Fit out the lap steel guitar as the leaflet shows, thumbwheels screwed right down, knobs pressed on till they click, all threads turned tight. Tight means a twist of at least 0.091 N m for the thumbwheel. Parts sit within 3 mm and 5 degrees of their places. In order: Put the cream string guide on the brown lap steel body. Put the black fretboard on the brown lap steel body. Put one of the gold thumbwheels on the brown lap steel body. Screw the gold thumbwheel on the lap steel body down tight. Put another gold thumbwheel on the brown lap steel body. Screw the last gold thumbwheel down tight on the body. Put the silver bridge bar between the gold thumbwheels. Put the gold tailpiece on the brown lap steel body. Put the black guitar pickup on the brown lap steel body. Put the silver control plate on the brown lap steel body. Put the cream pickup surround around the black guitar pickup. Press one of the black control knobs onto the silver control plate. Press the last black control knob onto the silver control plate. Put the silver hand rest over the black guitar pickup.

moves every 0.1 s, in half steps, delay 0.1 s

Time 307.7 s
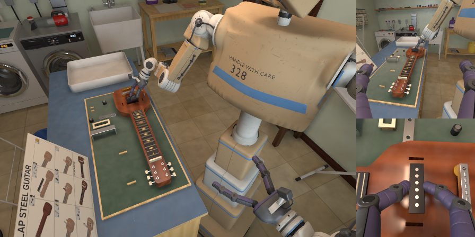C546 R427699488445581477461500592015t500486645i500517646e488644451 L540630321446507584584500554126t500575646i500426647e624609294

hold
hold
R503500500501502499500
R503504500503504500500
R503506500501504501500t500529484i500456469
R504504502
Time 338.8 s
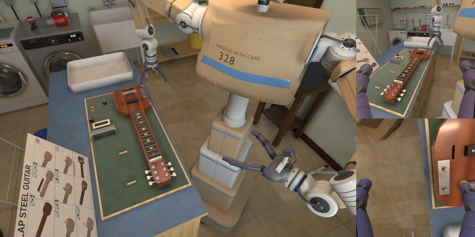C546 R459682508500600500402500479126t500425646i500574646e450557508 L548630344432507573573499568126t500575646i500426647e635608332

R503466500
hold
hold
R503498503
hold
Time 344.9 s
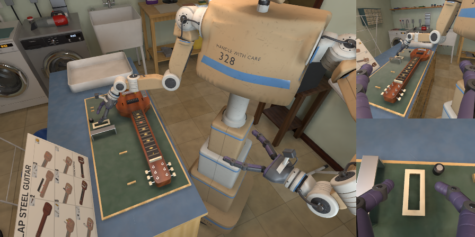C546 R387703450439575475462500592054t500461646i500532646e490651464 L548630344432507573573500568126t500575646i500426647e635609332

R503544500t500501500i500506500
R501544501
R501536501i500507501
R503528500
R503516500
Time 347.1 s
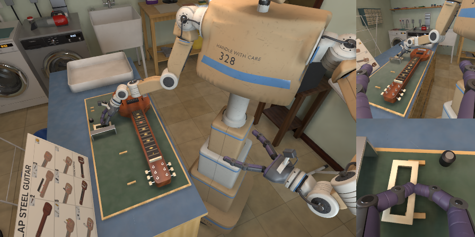C546 R387715449439575475462500592000t500491639i500504637e487650466 L549630344432507573573500568126t500575646i500426647e635609332

R501498501t500517492i500475486
Rt500518491
Ri500475484
hold
hold
Rt500511494i500484490
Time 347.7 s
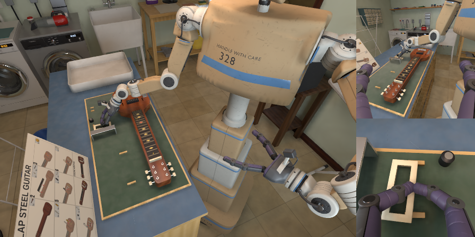C546 R387715450439575475462500592000t500491641i500503640e488650466 L548630344432507573573500568126t500575646i500426647e635608332

Rt500493501i500507502
Rt500475504i500530506
Rt500471505i500534507
Rt500471504
Ri500512501
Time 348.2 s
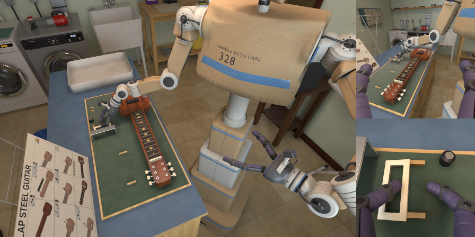C546 R387716449439575475461500592053t500463646i500533647e487650466 L548630344432507573573500568126t500575646i500426647e635609332

Rt500498500
R501494501t500504500
R501478501t500505500
R501456501
R501442501
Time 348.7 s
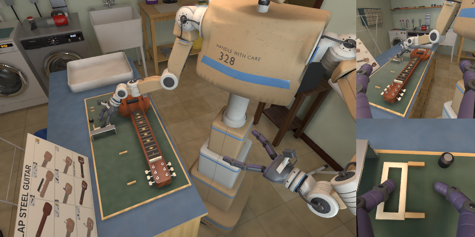C546 R387711450439575475462500592057t500462646i500536647e489650465 L548630344432507573573499568126t500575646i500426647e635609332

R503440500
R503460500
hold
R500496500
hold
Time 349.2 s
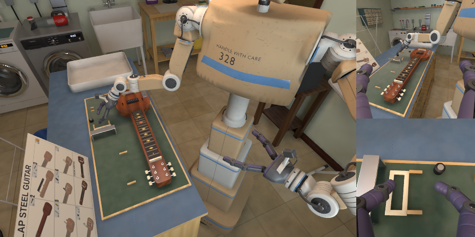C546 R387703449439575475462500592057t500462646i500536647e490651464 L548630344432507573573500568126t500575646i500426647e635609332

hold
hold
R501476501
R501456501
R501446501
R503448503
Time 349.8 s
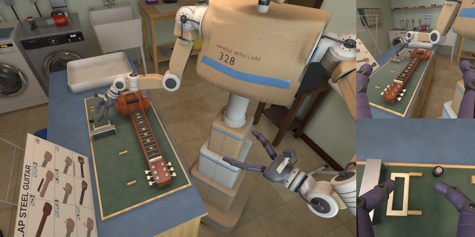C546 R387698449439575475462500592057t500462646i500536647e491651462 L548630344432507573573500568126t500575646i500426647e635609332

R501464501
hold
R500496503
hold
hold
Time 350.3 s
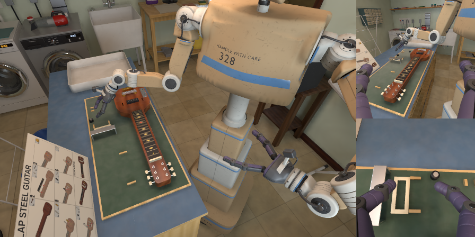C546 R387692449439575475462500592057t500462646i500536647e490650462 L548630344432507573573500568126t500575646i500426647e635609332

B497497504
B491492510
B484486517
B478479525
B473473532
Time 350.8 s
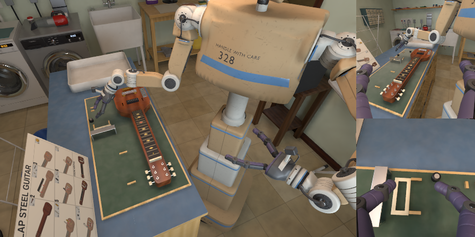C546 R386692448440575473458499591057t500462646i500536647e488650466 L551630349429507571571499571126t500575646i500426647e639609344

B468469537
B464465542
B461462546
B458458549
B456456551
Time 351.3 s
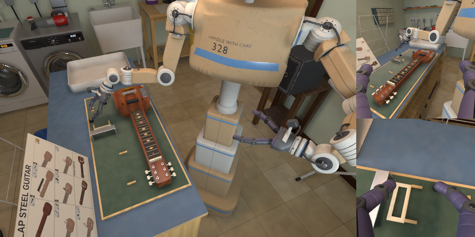C546 R381692445445575464445500583057t500462646i500536647e478650479 L559630372420507559559500581126t500575646i500426647e647609382

B456456552
B457457551
B457458550
B460460547
B463463543
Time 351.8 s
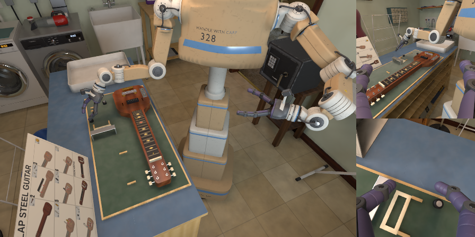C546 R375692441453575454430500572057t500462646i500536647e465650491 L563630403410507543543500590126t500575646i500426647e648609428

B467468539
B471472533
B477477527
B483483520
B489490513
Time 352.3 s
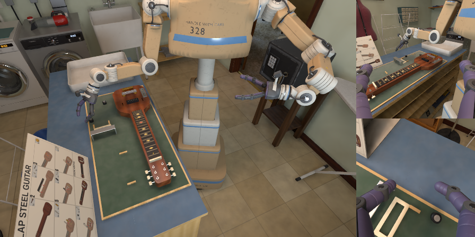C546 R371692437459575449422500562057t500462646i500536647e455650498 L563630423405507531531500595126t500575646i500426647e644608455

hold
hold
hold
hold
hold
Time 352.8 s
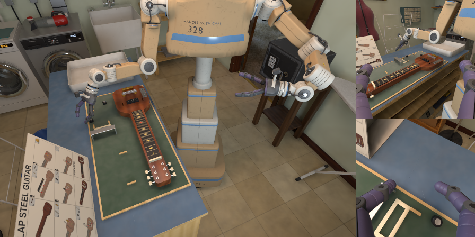C546 R371692436460575448421500561057t500462646i500536647e455650498 L563630425405507530530499595126t500575646i500426647e644609458

Ri500501500
Rt500490501i500510501
Rt500467499i500532499
Rt500448488i500552489
Rt500450480i500553481
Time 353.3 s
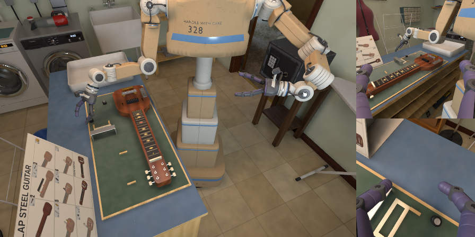C546 R371692437460575448421500561100t500440647i500556648e455650498 L563630425405507530530500595126t500575646i500426647e644609458

Ri500536482
Rt500486490
hold
Rt500494494
Rt500499498
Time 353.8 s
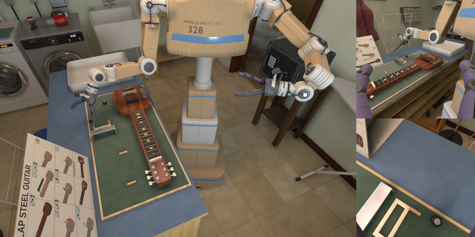C546 R371692437460575448421500561126t500399627i500600630e455650498 L563630425405507530530500595126t500575646i500426647e644609458

R504498502500498500500t500506505i500493504
R516498499500484500500t500512510i500487508
R528498495500470500500t500511509i500487508
R531498495500462500500t500514510i500488508
R530500497500460497500t500503502i500496502
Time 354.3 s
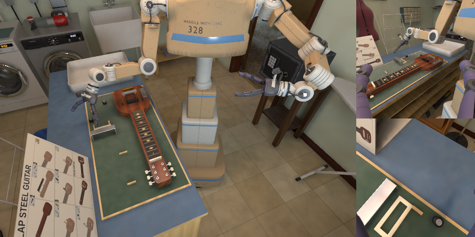C546 R375692436467575443413499549126t500409636i500588637e454649496 L563630425405507530530500595126t500575646i500426647e644609458

R527500497500460497500t500509504i500487506
R524498497501462499500t500504503i500497503
R523498495501460499500t500502502i500499501
R523498495500460497500t500501501i500500501
R521498496500462497500t500502501i500495502
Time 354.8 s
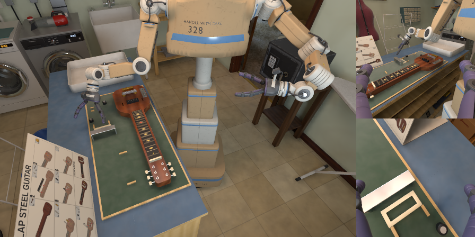C546 R382693434489576436401499515126t500417641i500581642e446645490 L563630425405507530530500595126t500575646i500426647e644609458

R523498498501460499500t500516506i500474508
R524500497501460499500t500502502i500499501
R526500495500460497500t500498500e465476486
R528502495501460499500e475478482
R531506493500462500500e482484489
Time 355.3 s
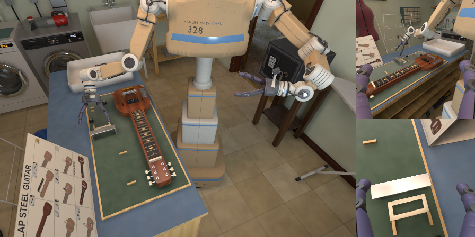C546 R389694432514576437402500479126t500422644i500576645e436639487 L563630425405507530530500595126t500575646i500426647e644609458

R527518494500472500500e487496507
R523528498501482499500
R515522502501492499500
R506506503500498500500
hold
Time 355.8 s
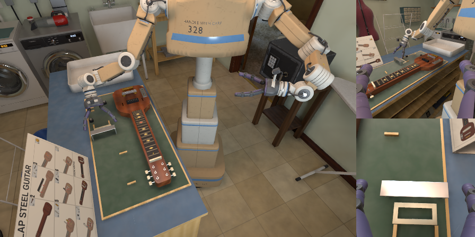C546 R395699431526576441408501461126t500421644i500578644e433639489 L563630425405507530530500595126t500575646i500426647e644608458

hold
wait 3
R501494504
hold
hold
hold
